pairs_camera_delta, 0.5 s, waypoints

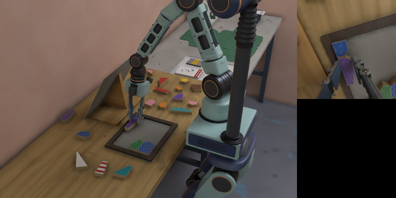R -62 84 1810, -7 91 40, 88 25 -40, 32. Base. Camera 1086, -1 -84 -54

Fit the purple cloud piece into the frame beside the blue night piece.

position x=-1 y=+4 z=+5 grip=-5 | base forward=+0 left=+0 turn_left=+0.0
